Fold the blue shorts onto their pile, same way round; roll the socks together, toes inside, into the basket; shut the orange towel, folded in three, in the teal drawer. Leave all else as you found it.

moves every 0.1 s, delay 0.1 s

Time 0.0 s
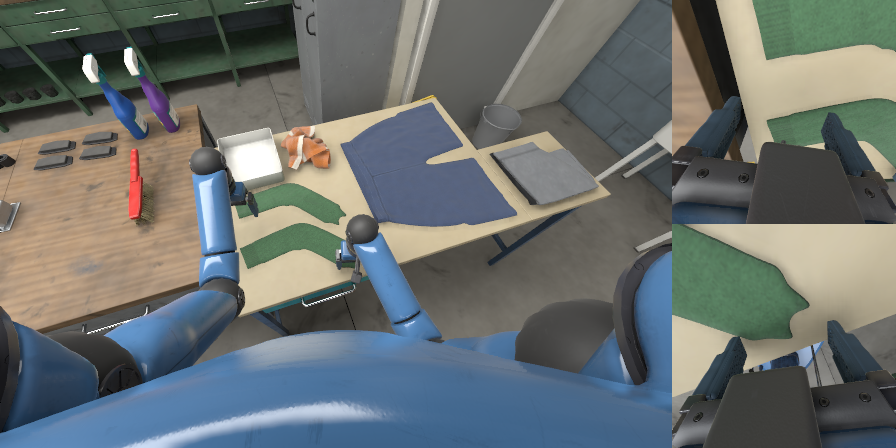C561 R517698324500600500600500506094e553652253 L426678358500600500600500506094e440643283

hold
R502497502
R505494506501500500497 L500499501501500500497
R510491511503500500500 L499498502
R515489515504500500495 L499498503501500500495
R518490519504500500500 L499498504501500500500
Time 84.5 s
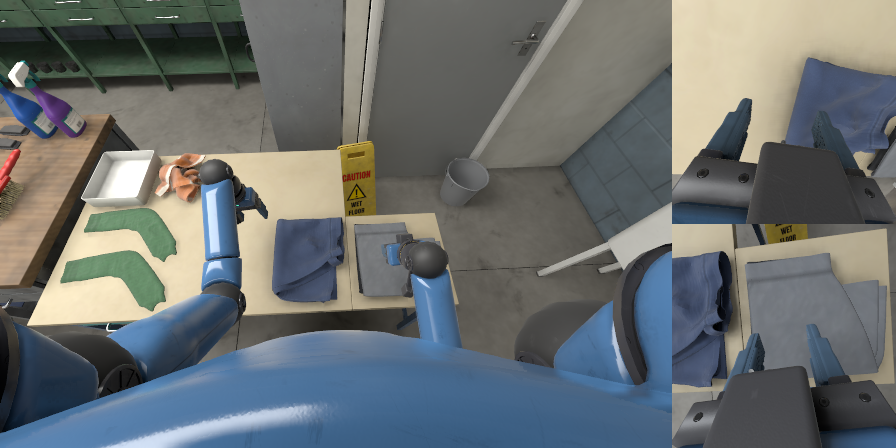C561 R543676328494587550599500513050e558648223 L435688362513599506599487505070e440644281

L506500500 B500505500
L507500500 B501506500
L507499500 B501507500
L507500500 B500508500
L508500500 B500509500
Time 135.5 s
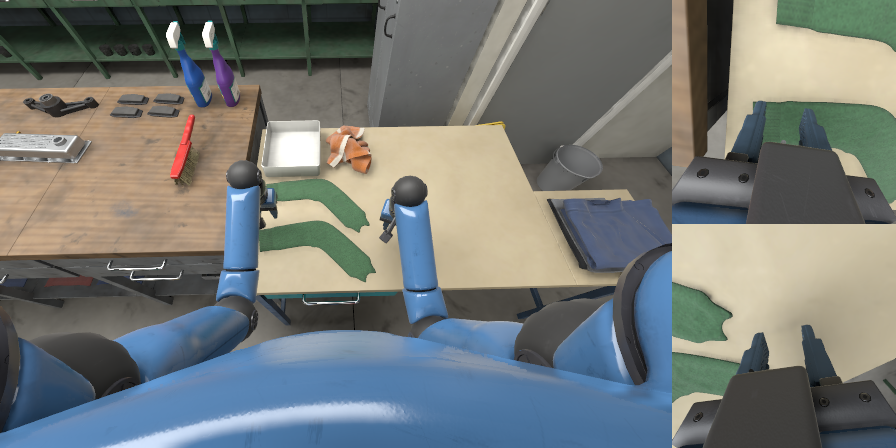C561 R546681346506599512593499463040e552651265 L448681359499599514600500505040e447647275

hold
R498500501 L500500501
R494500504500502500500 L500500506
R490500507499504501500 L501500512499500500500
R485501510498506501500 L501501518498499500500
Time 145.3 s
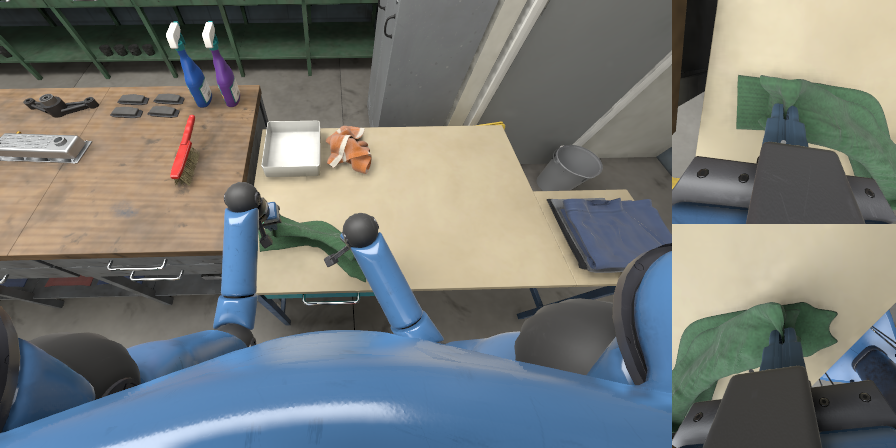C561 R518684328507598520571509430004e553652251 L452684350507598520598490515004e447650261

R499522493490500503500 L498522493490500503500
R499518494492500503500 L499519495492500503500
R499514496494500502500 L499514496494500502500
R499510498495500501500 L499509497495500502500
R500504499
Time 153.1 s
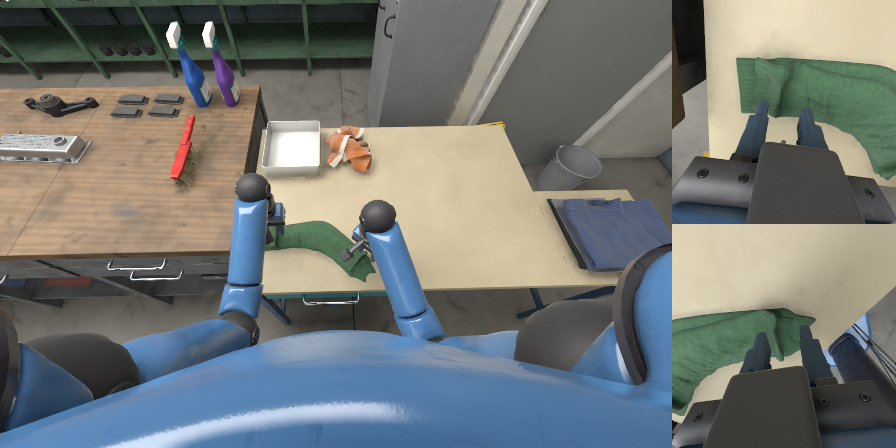C561 R527682327503600506577502436035e553652254 L455683345502600504600498504035e448649267

R541496511502492498500 L528496490500511501500
R542496512502492497500 L529497489500511500500
R541496512503493497500 L529498489500510500500
R540497511503493498500 L529499489500510500504
R536497510502492498500 L528499490500511500500
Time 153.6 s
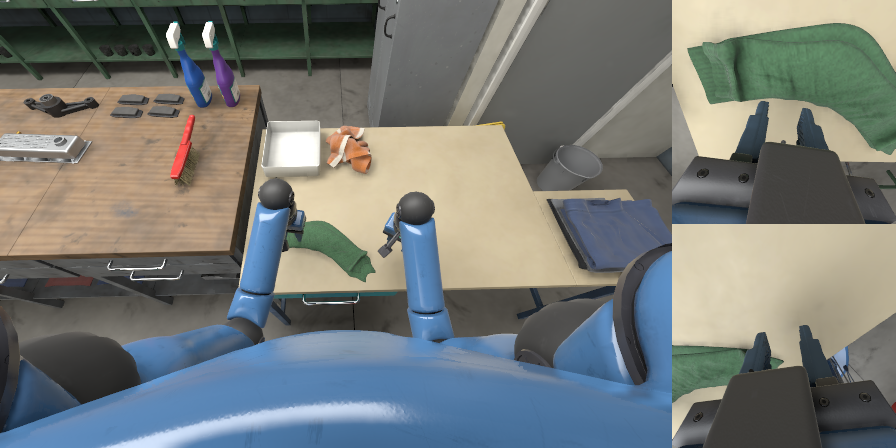C561 R549679333505599510585501448035e554652254 L470681340501600505599500484035e451650264

R533497510501492498500 L527499490500511500508
R531497510501493499500 L528500490499512500500
R531497510501493499500 L529500490499512500504
R531497509501492499500 L529500490499512500500
R530497509501492499500 L530500489499512500504
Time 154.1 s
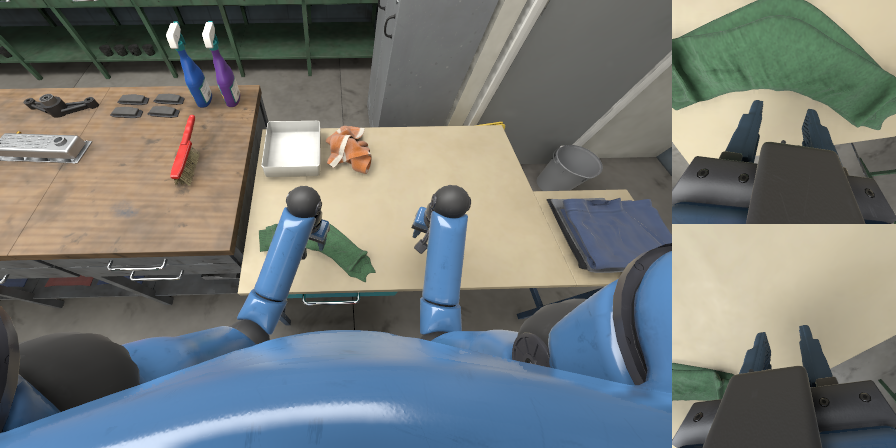C561 R568678339505599514592501461035e555652258 L486681334501600504593500463047e455650263

R529498509501493499500 L531500488499512500500
R529498509501493500500 L532500488499512500504
R529498509501493500500 L532501489499512501500
R529498508501493499500 L533501488499512501504
R526499507500493499500 L531501489499511500500
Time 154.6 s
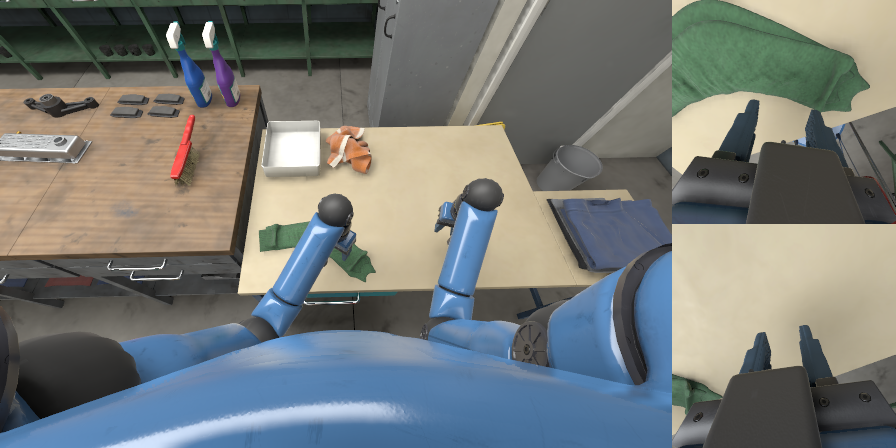C561 R585677344503599516597501475035e559651265 L504681327501600502582501442055e460649264

R522499507500494500500 L528501490499510500500
R517499506501495500500 L521501492499508500500
R512499504501497499500 L515500494499505499500
R506499502 L508500496
L503500499500501500500
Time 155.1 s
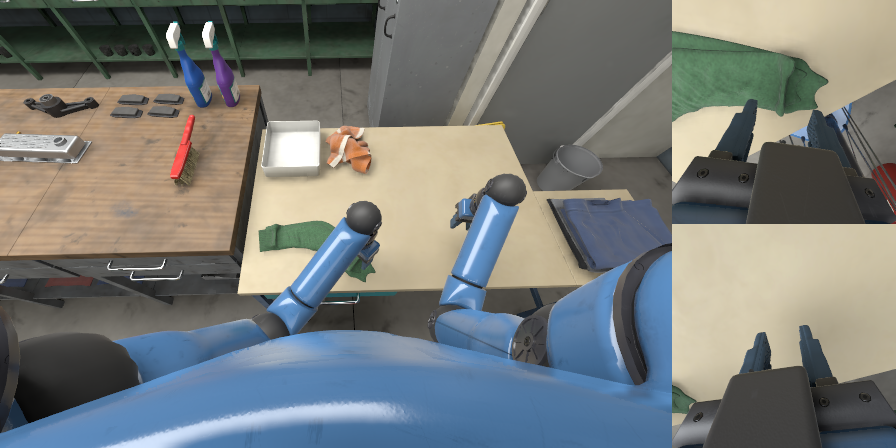C561 R595676347502599517599501485035e563649270 L516682323500600500571500430059e466647266

hold
hold
L500503499500499500500
L501507499
L503511499501498501500
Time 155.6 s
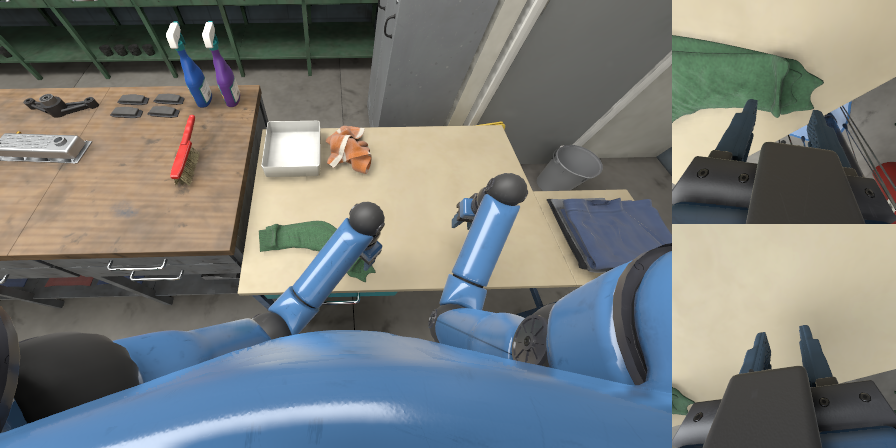C561 R596676347502598517599500485035e563649270 L518683322500600500571500429059e466647266

L503513498502497502500
L502516498502497502500
L501519499501497502500
L501518500
L501515500501500500500
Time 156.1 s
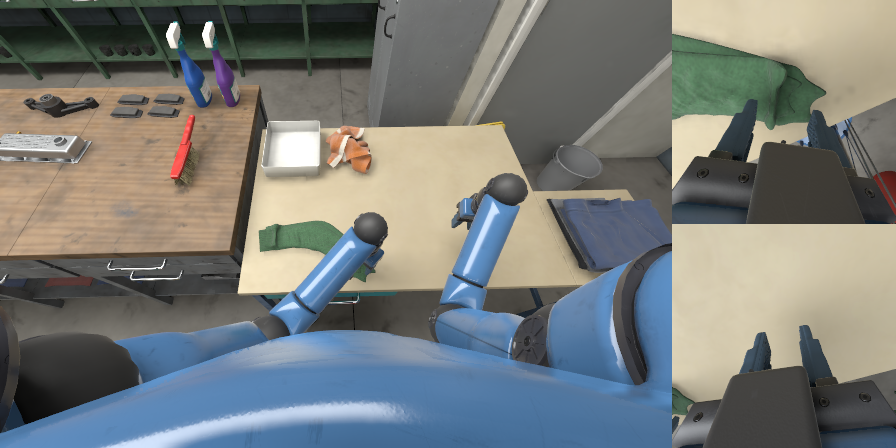C561 R596676347502598517599500485035e563649270 L519691321497600502574504433059e466647264

L500511499
L500507499
L500504500
hold
hold
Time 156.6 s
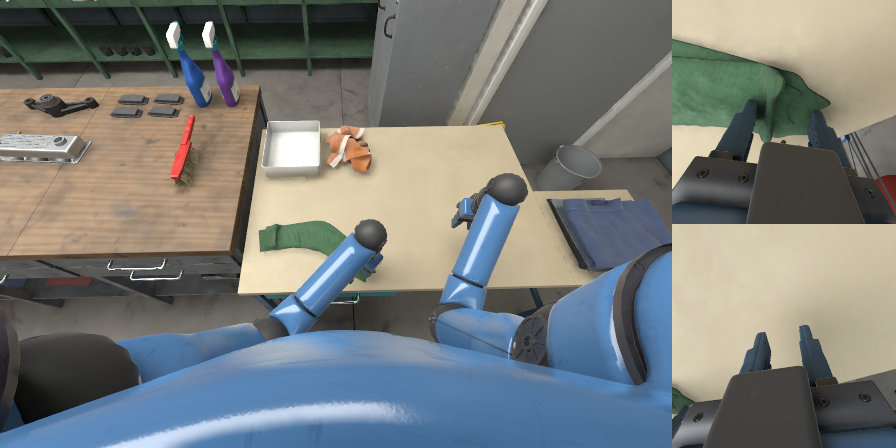C561 R596676347502598517599500485035e563649270 L520697321497600503574504433059e465648263

hold
R500500500500499500500 L500500500
L500501500
L500501500
L500501500
L500502500
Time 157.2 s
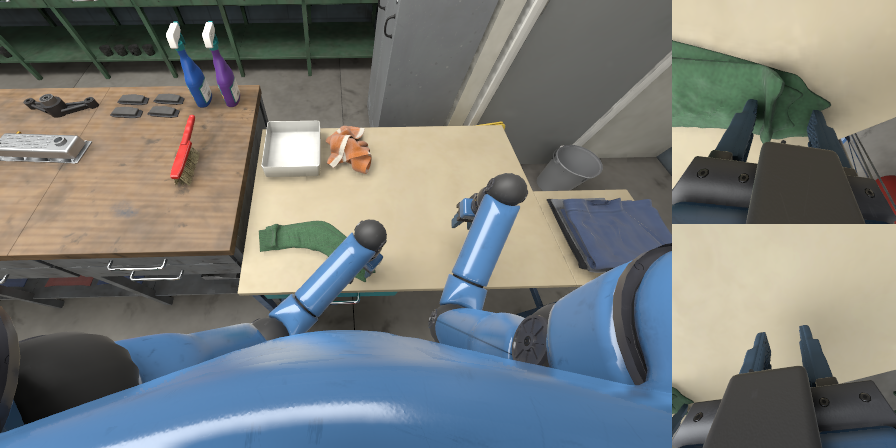C561 R596676347502598517599500486035e563649270 L520697321497600503574504433059e465648263

hold
hold
L499501500
L499502500500500500494
L499502501
L498502501500500500488
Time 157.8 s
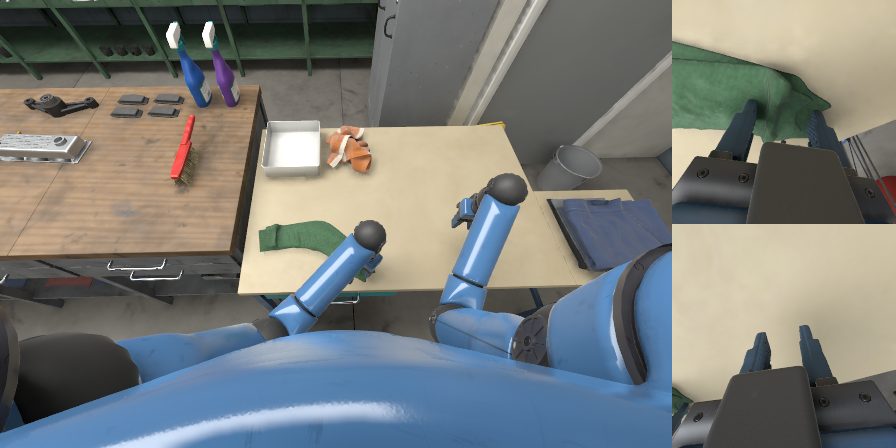C561 R596676347502598517599500486035e563649270 L519698321497600503574504433059e465648263

L497501501
L497502501500500500490
L498502502500500500490
L498502502499500500495
L497503502
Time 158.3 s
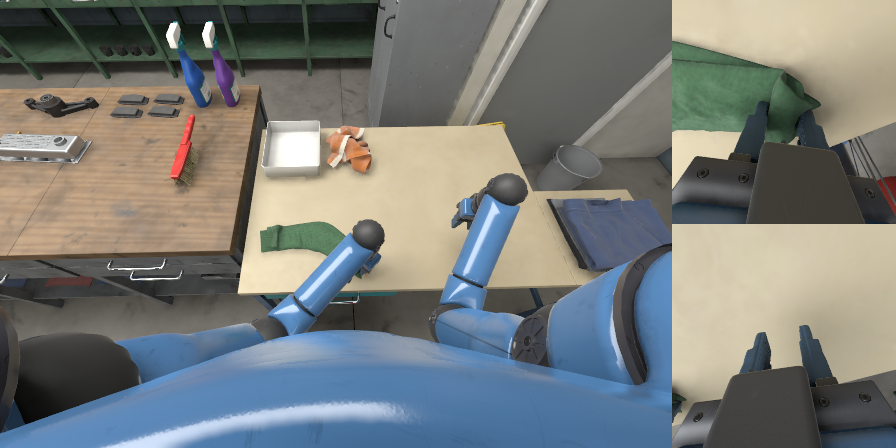C561 R596676347502598517599500486035e563649270 L519698322497600503574505433037e465648263

R500500500 L497503502500500500492
hold
L498503501500500500494
L497503501
L497503501499500500493
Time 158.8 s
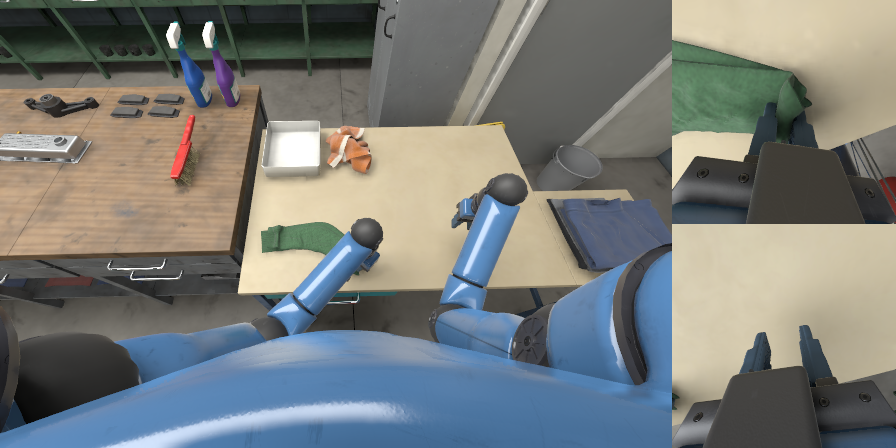C561 R596676347502598517599500486035e563649270 L518698323497600504574505433019e465648264

L497503502
L498503501499500500496
L497504501
L497503502
L497503502
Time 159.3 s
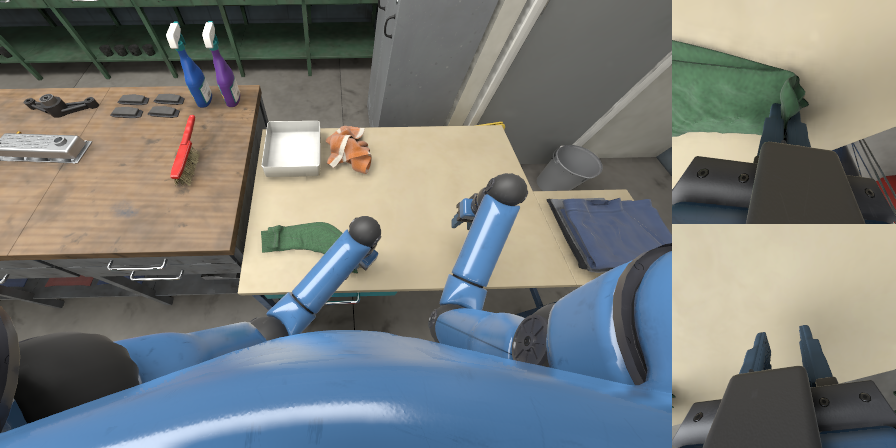C561 R596676347502598517599500486035e563649270 L517698324497600503574504433008e465648264

hold
hold
hold
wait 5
L499499501499500498500
L498497501497499497500
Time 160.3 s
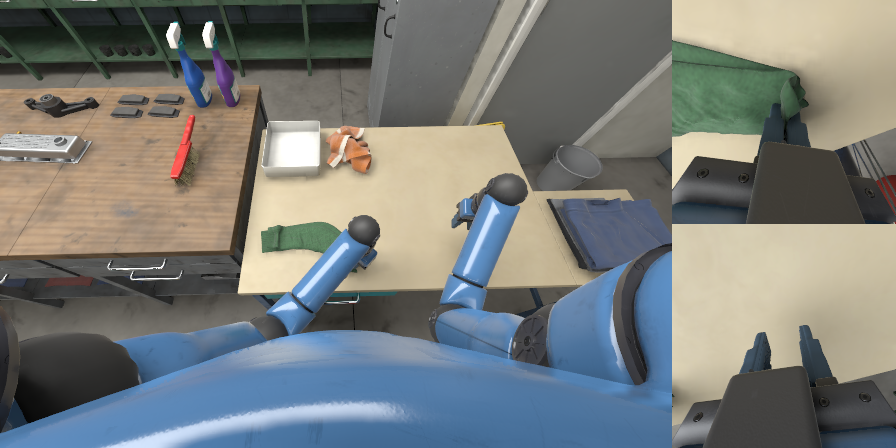C561 R596676347502598517599500486035e563649270 L516698325497600502574504433007e464648265

L497493501496499495500
L497488502494500493500
L497487502493500492500
L497488502492500491500
L497492503492500490500
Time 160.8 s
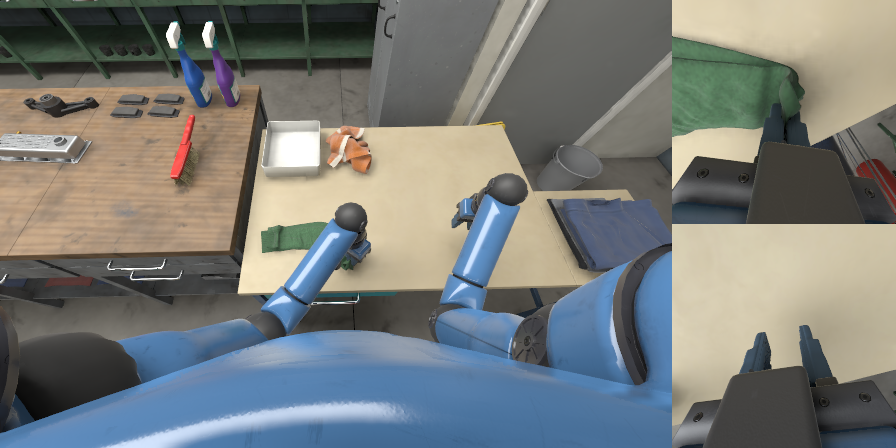C561 R596676347502598517599500486035e563649270 L515693325509599492574488434007e463648266

L497496504492500490500
L496498503491500491500
L496498503491500491500
L496499503492500491500
L495498504492500490500
